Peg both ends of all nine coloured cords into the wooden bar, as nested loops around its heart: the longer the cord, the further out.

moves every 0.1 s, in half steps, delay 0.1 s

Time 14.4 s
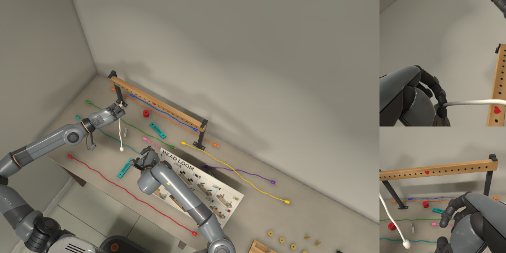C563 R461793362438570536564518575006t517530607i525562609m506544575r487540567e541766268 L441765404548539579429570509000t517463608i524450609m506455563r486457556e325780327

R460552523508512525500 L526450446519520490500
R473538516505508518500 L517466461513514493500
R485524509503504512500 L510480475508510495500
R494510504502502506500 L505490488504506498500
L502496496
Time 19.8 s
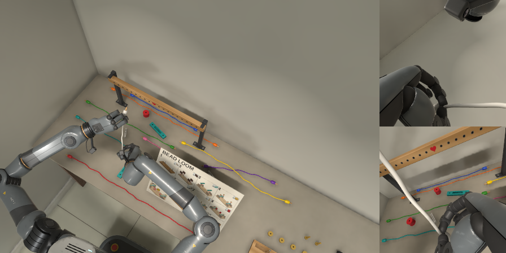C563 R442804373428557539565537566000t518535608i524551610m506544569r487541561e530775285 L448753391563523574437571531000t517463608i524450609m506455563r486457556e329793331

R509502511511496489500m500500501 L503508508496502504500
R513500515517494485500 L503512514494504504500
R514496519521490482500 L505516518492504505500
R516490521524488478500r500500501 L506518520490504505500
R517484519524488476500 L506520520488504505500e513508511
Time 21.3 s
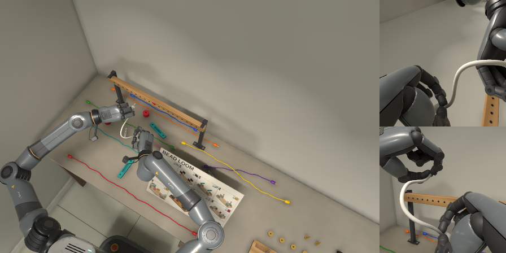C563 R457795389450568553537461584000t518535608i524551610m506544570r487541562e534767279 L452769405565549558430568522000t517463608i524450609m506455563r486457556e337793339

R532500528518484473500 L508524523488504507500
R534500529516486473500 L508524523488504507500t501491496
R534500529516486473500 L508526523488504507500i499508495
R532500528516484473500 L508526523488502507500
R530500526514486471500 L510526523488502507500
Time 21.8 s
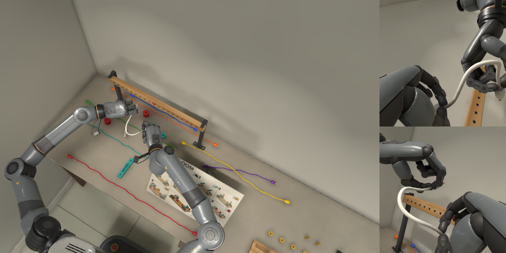C563 R466794397460571558512441580000t518535608i524551610m506544570r487541562e533764279 L454776411563559550426565517000t517463608i524450609m506455563r486457556e342792342

R530496526512486469500 L510526523488504507500
R528494526510486469500 L510528523488504507500
R526492526510488469500 L512530523487502507500
R526492524507488467500 L512528521487502509500
R526494524505490465500 L514530521489502509500
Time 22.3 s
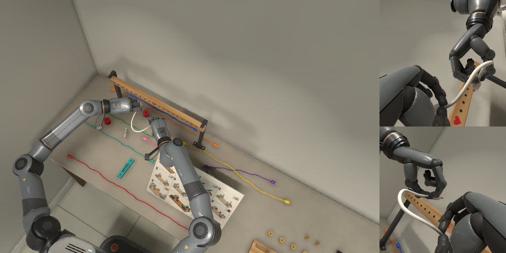C563 R474794404474574562483433573000t518535608i524551610m506544570r487541562e526751281 L457784418560569541422562511000t517463608i524450609m506455563r486457556e350792347

R524494524503492466500 L516530521488502507500
R522500522502492470500 L515528517490500507500
R520502521500494474500 L513524515492500507500
R515504513501496482500 L509516509494500504500
R511502507499498488500 L506510504496502502500
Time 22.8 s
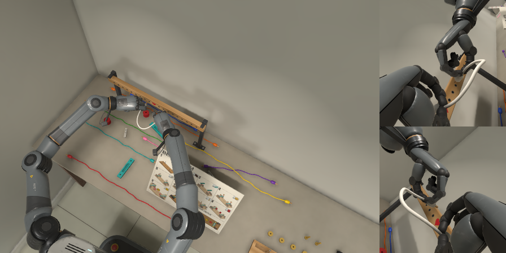C563 R481793411491578562458440568000t518535608i524551610m506544570r487541562e510740285 L461792423556576532418557507000t517463608i524450609m506455563r486457556e358791350

R506502504500500494500 L504504502
hold
hold
hold
R500500498 L498500500496496502500
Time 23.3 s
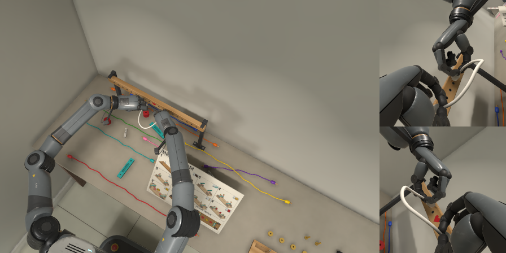C563 R483794412494578562454443568000t518535608i524551610m506544570r487541562e507739286 L462794424555578530418556506000t517463608i524450609m506455563r486457556e360791351

L498500502492490505500
L500502502488484507500
L500504502487482509500
L500502504488484507500
L500500502492488505500t502490495i500509494
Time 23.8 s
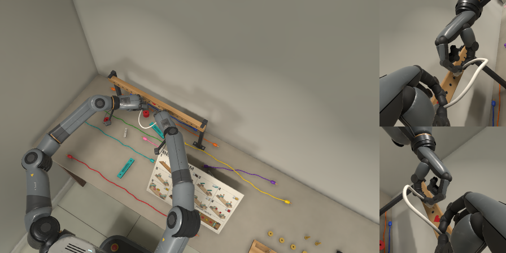C563 R483794412494578562454443568000t518535608i524551610m506544570r487541562e507739286 L462795424548583529415552493000t517463608i524450609m506455563r486457556e359787351

L500500502496494502500t502489495
hold
L500500498t502489494i499510493
hold
hold
L500504500
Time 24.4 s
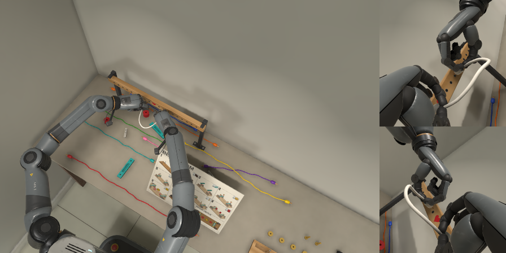C563 R483794412494578562454443568000t518535608i524551610m506544570r487541562e508739286 L462795424545585528414550487000t517463608i524450609m506455563r486457556e358785351

L502508502498500502500
L502510504
L504508506
L505506508
L505500508
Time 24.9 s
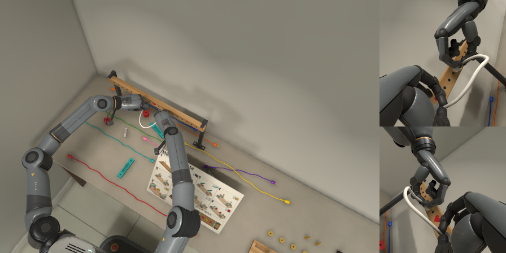C563 R483794412494578562454443568000t518535608i524551610m506544570r487541562e507739286 L462797425544585528414549486000t517463608i524450609m506455563r486457556e359785351

L505498508
L505500508
L505500510
L507500510
L507500510t502487493i499511492
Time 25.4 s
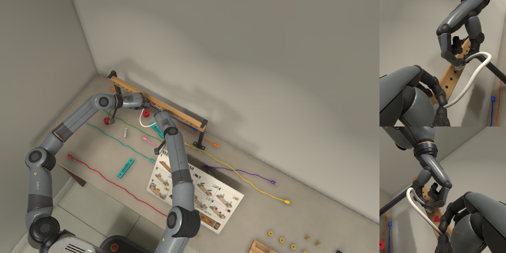C563 R482794412494578562454443568000t518535608i524551610m506544570r487541562e507739286 L464797428544585528414549486000t517463608i524450609m506455563r486457556e362786352

L505502512500500500500t502486492i499512491
Lt502485492i499513490
hold
hold
L505502510
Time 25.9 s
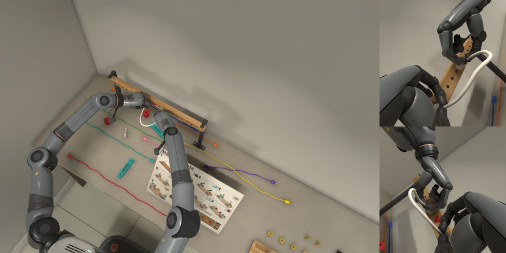C563 R482794412494578562454443568000t518535608i524551610m506544570r487541562e507739286 L464797429545585527414549487000t517463608i524450609m506455563r486457556e364786352

L509504515
L512506521
L512508527
R506504506 L512506523500500500500
Rt500505498
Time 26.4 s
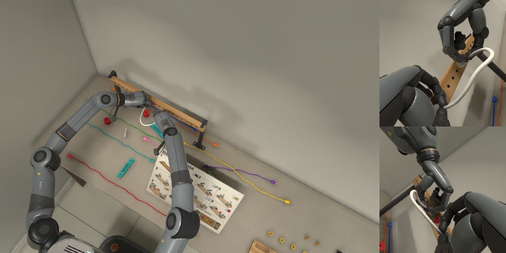C563 R482793411494578563454442568000t518535608i524551610m506544570r487541562e507739286 L465797430545585527414549487000t517465608i524452608m506455563r486457556e368786353

hold
hold
R505508508
hold
L506504520
L501502510
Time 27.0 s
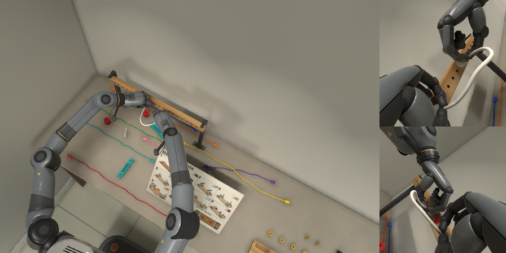C563 R482793411494578563454442568000t517535608i524551610m506544570r487541562e508739286 L465797430545585527414549487000t517465607i524452608m506455563r486457556e368786353

L496498498
R500504506 L496498496
Li499511491
hold
Lt502488495i499509494
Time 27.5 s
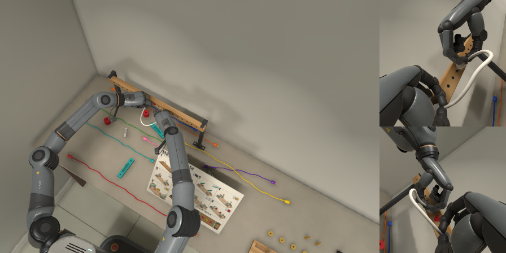C563 R483794412494578562454443568000t517535608i524551610m506544570r487541562e508739286 L465797430545585527414549487000t517463608i524451609m506455563r486457556e365786353

L498498498t502488494
L498498498t502492496i500504496m500500503r500501502
L500498498t501500498i501494498m500502507r500501505
Lt500506500i501488500m500500508r500500507
Lt501508500i501488500m500500506r500500507
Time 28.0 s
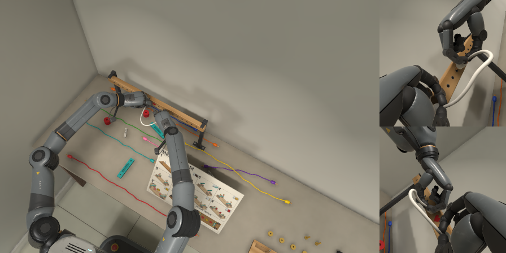C563 R483794412494578562454443568000t517535608i524551610m506544570r487541562e507739286 L465797430545585527414549487000t516463608i525447608m506457568r487458560e365786353

Lt501507500m500500506r500501505
Lt500503500r500502504
Lm500500502r500501502
Lt500499500i500501500
L498498500i500501500
L498496500
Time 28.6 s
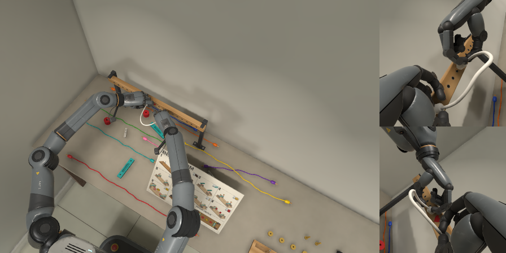C563 R482794412494578562454443568000t517535608i524551610m506544570r487541562e507739286 L465797429545585527414549487007t517470608i525437609m506456575r487460567e365786353

L496492500
L492488499
R502492498500504502500 L488484499
R502484494500510504500 L486482499
R499476492500518506500 L486482497
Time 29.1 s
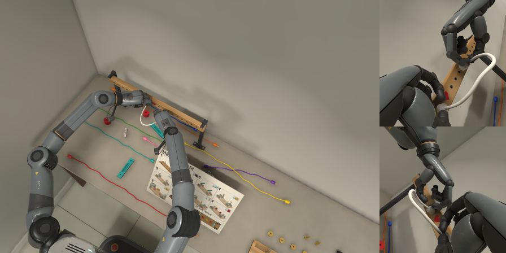C563 R483793412495578562455442568000t517535608i524551610m506544570r487541562e507739286 L463795430545585527414549487006t517470608i525438609m506456575r487460567e364785352

R497470490501526508500 L486484495502502498500
R495470486501530508500 L484488495
R493480485501532510500 L484494497502504498500
R485500485501530510500 L482494497504506498500
R479520486501526508500 L480494496504506498500
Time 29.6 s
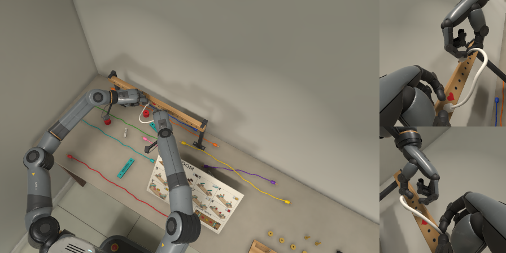C563 R482786409504577563477439576000t517535608i524551610m506544570r487541562e508734281 L459791429546584528414551489006t517470608i525438609m506456575r487460567e361784351

R473534492502514506500 L478494498504508498500
R470544502502502504500 L476494500504512496500
R473544514502486498500 L476492502502512496500
R478532524502474494500 L482496503500512498500
R486514529502468494500 L487494507500510498500
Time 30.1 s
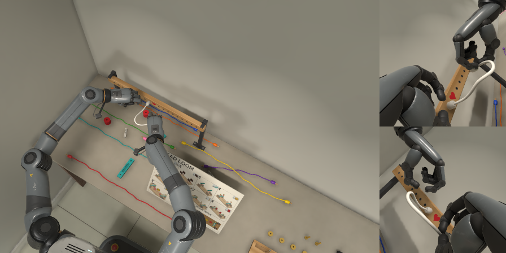C563 R475795408505577564486437577000t517535608i524551610m506544570r487541562e512741285 L452789428551582526415553498006t517470608i525438609m506456575r487460567e359786351

R494498531502468494500 L490494507500508500500
R498486528502470494500 L492496507500506500500
R498480524502474494500 L492496505500504500500
R499482518502482496500 L494498502500504500500
R501488512502490498500 L498498502
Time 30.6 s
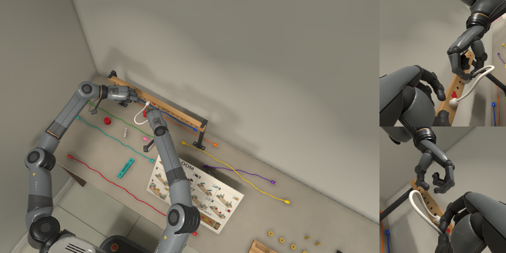C563 R473795416492576564461438569000t517535608i524551610m506544570r487541562e507744290 L450788430554581523416554504006t517470608i525438609m506456575r487460567e362786352

R502494504
R502498500500498500500
hold
hold
R502504502502502500500
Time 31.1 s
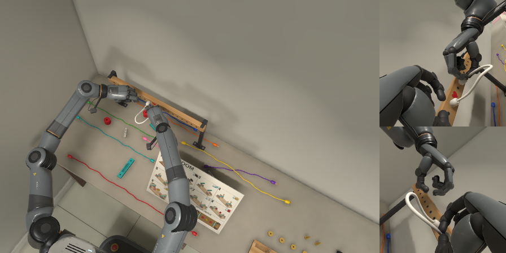C563 R473794418490576564457439566000t517535608i524551610m506544570r487541562e505744291 L450788430554581522416554505006t517470608i525438609m506456575r487460567e363786352

R504510504504504498500
R506512506504506498500 L500500500
R506512506504504498500
R506508506
R504502506
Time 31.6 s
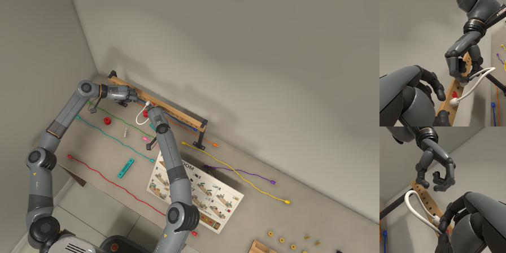C563 R474796419493575566458438566000t517535608i524551610m506544570r487541562e508748291 L450788430554581522416554505006t517470608i525438609m506456575r487460567e363786352

R505500508
R505498508
R505498510
R505498512
R507500512
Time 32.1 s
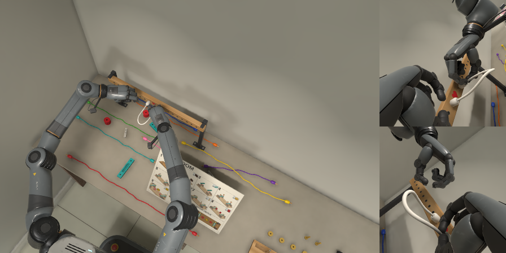C563 R475796421493574567458437566000t517535608i524551610m506544570r487541562e506749293 L449788430554581522416554505006t517470608i525438609m506456575r487460567e363786352

R509502511e488504507
Re490502505
hold
R506500506
hold
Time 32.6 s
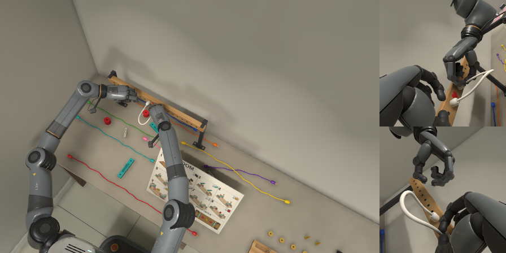C563 R476796422493574566458437566000t517535607i524551609m506544570r487541562e504749294 L449788430554581522416554505006t517470608i525438609m506456575r487460567e363786352

hold
R509504509
R513504515
R518506521
R522508524
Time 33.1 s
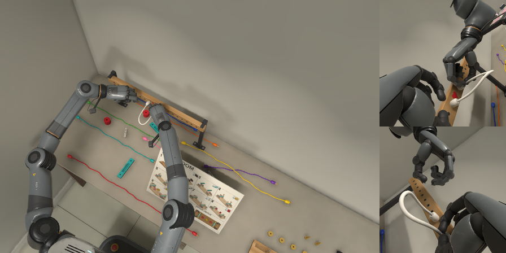C563 R476796423493574566458437565000t517535607i524551609m506544570r487541562e503750295 L449787430554581522416554505006t517470608i525438609m506456575r487460567e363786352

R524508524
hold
hold
hold
R508502505
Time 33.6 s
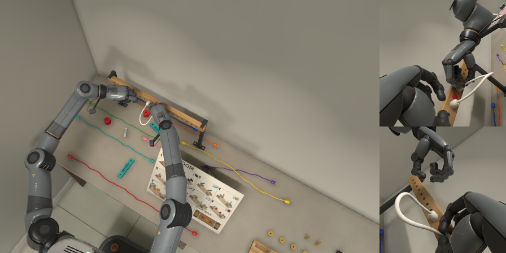C563 R477797424492574566458437565000t517533607i524550608m506544570r487541562e502751296 L449787429554581522416554506006t517470608i525438609m506456575r487460567e363786352

R500498496
R498498496
hold
hold
hold
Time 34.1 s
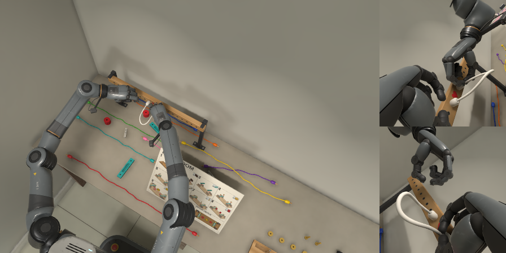C563 R477796423493574567458437566000t517535608i524551609m506544570r487541562e504749294 L450788431554581522416554505006t517470608i525438609m506456575r487460567e363786352

Rm500500499r500500499
hold
Rt501503499i500500499m500500501r500500501
Rt501499499i501507499m500500503r500499503
Rt500496500i501511500m500500505r500499505
Rt500495500i501510500
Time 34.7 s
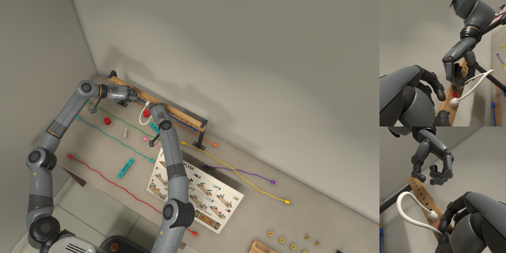C563 R477796423493574567458437566000t517535607i525554608m506544572r487541564e504749294 L450788430554581522416554505006t517470608i525438609m506456575r487460567e363786352

Rt500495500
Rt500498500i500502500
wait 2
R502498498
R502496498
R504490496
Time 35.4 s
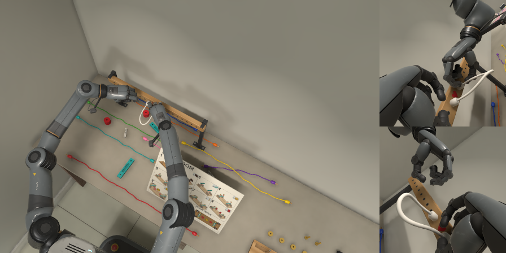C563 R477796423493574566458437566006t517530608i525562609m506544575r487540567e504749294 L449788430554581522416554505006t517470608i525438609m506456575r487460567e363786352

R505486492 L498502496502500502500
R507482485500500502500 L491512491504498506500
R509480483500500504500 L483524483509496509500
R509480483500500506500 L476536474515494515500
R507482483499498508500 L469548464521494518500
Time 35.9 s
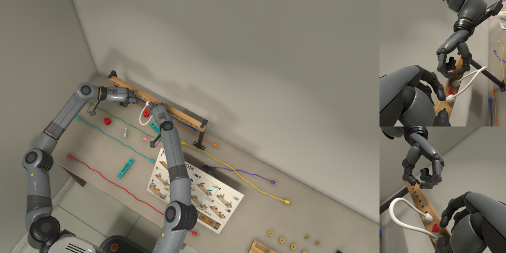C563 R478793421492574567459437566006t517530608i525562609m506544575r487540567e506746291 L448790429551582525414551506006t517470608i525438609m506456575r487460567e358786350

R507486485499498510500 L469556460525492518500
R507488487501498510500 L473560462529492518500
R505492490501498510500 L483562467531492514500
R507492491501498510500 L494564474533492509500
R505494492501498510500 L505564488533490506500
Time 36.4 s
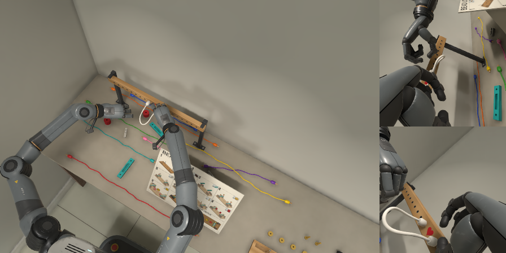C563 R480789417485573567464433565006t517530608i525562609m506544575r487540567e511745288 L440806420534580550406534509006t517470608i525438609m506456575r487460567e339786341

R506494494501500510500 L516566501534488501500
R504496494501500510500 L529568512534488495500
R506496494501500508500 L538568519529486490500
R506496494503502508500 L544568525525482484500
R504498494503502508500 L548564522519480481500
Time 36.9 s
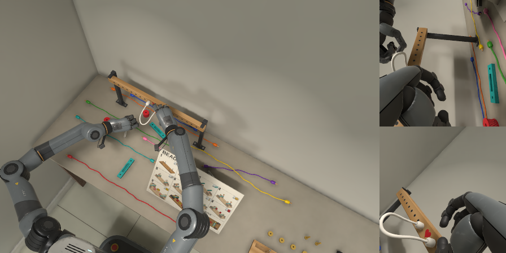C563 R481787415478571567469430564006t517530608i525562609m506544575r487540567e516747286 L445824422527560576406532508006t517470608i525438609m506456575r487460567e338794339

R504500496502502506500 L547558512510476479500
R502498496502502506500 L540550505502472480500
R502500496502502506500 L528540496495470484500
R500498496502502504500 L519534484489468487500
R500498496502504502500 L512528479483468489500
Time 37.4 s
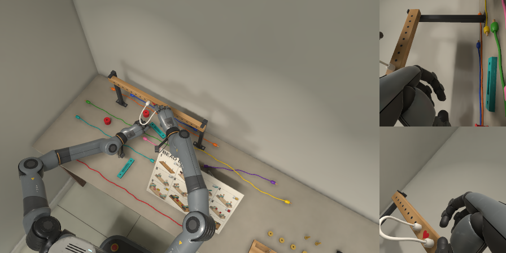C563 R482787414476568569475427563006t517530608i525562609m506544575r487540567e522751284 L456838425517550585413548489006t517470608i525438609m506456575r487460567e350799345

R500500498502504502500 L510522475479470494500
L508516473478470496500
R500500500500502502500 L508514473476470498500
R500500498 L506510477474472500500
R500500498502502500500 L509508481474474502500
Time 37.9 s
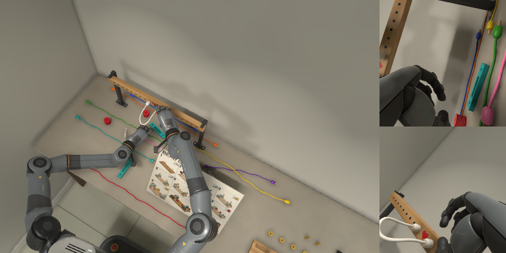C563 R482787413476567571478425563006t517530608i525562609m506544575r487540567e525754284 L458845418497565576424548456006t517470608i525438609m506456575r487460567e356801348

R500500498502504500500 L509508487474474504500e541492515
L511508489474474504500
R500500500500502502500 L514508495474474504500
R500500500 L514506501472474506500
R500500498500502500500 L514506503474478506500
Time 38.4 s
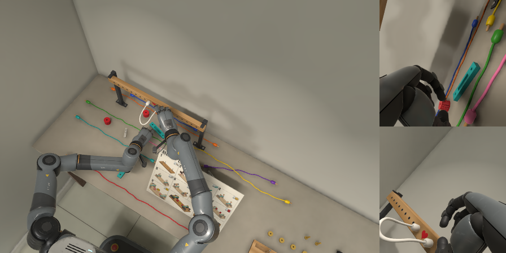C563 R482787413478566572480425563006t517530608i525562609m506544575r487540567e527757283 L459849414479582554438531428006t517470608i525438609m506456575r487460567e367800351

L514506503480482506500
R500500498500502500500 L510504503486488505500
L506500504490492503500
R498500500
hold
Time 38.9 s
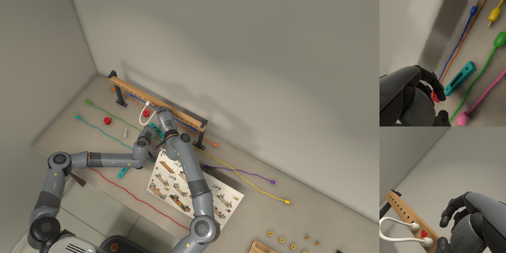C563 R482787413479566572482425563006t517530608i525562609m506544575r487540567e527758283 L462850414468588535448515416006t517470608i525438609m506456575r487460567e377800352

hold
hold
L500512498
L500526498
L498540498500502500500
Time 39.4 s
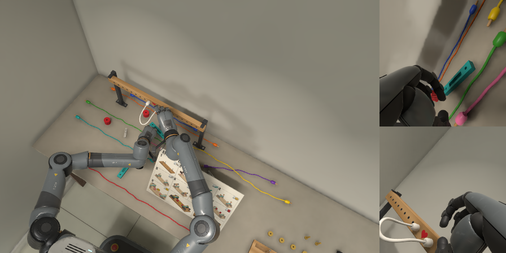C563 R482787413479566572481425563006t517530608i525562609m506544575r487540567e527759283 L462852414468588534449514415006t517470608i525438609m506456575r487460567e377801352

L496550496e500514496
L498544498502502502500
L500532498
L500522498
L500512500
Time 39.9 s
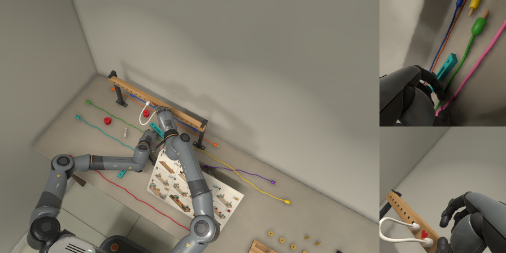C563 R482787413479566572481425563006t517530608i525562609m506544575r487540567e527759283 L462863414468588535447515416006t517470608i525438609m506456575r487460567e378805351

L500504500
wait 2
Lt501499500i500502500
Lt501497500i500504500
Li500504500
Lt500497500i499504500
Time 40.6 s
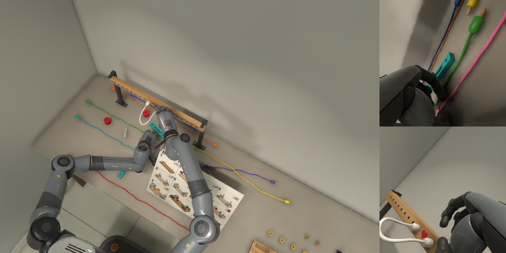C563 R482787413479566572481425563006t517530608i525562609m506544575r487540567e527759283 L462863414468588535447515416004t517469607i525440609m506456575r487460567e378805351

Lt500497500i500504500
Li500504500
Lt500497500i499504500
Lt500496500i500504500
Lt500496500i500504501
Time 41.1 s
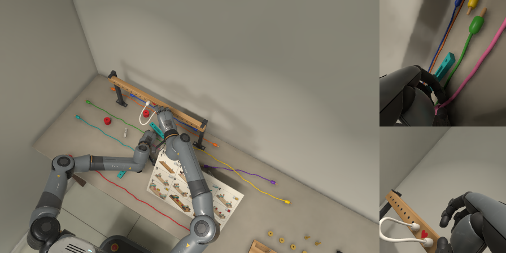C563 R482787413479566572481425563006t517530608i525562609m506544575r487540567e527759283 L462863414468588536448515416000t517465607i525445608m506456575r487460567e378805351

L500500500t500501500i500504500
L498490500t500500499i500501500
L498478500t501493497i500505497m500500499r500500499
L502460502t502487494i500508494m500500497r500500497
L502450504t501490496i499507496
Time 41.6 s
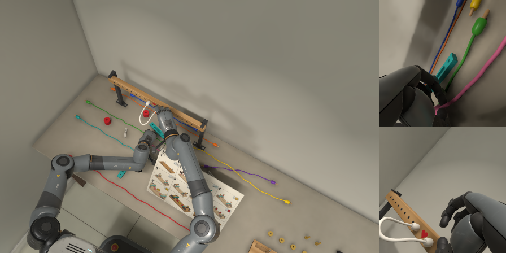C563 R482787413479566572481425563006t517530608i525562609m506544575r487540567e527759283 L462861414468588535447515416000t517465608i524448609m506456575r487460567e378804351

L502452504t501494497i500505497m500500497r500500497
L502462502t501494497m500500497r500500497
L502478502m500500497r500500497
Lm500500497r500500497
Lm500500497r500500497
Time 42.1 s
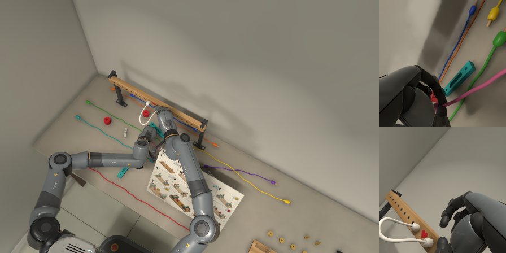C563 R482787413479566572481425563006t517530608i525562609m506544575r487540567e527759283 L462851414468588536447515416000t517462608i524448608m506456570r487460562e377801352

Lm500500497
Lm500500497r500499498
Lm500500497r500499498
Lm500499498
R502498500 L504498504502504498500r500499499
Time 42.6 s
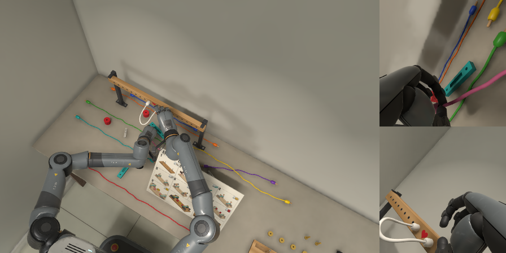C563 R482787413479566572481425563006t517530608i525562609m506544575r487540567e527759283 L462851414468588535447515416000t517462608i524448608m506456565r487459558e378801352

R502498498 L511496507506506496500m500499499
R504496498500502502500 L517494513512512493500r500499499
R508494495 L525492516517518491500e494498500
R512492495500500502500 L531486518521522488500t501493497i500506497
R512492495500500502500 L535480515523524488500t501494497i500505497
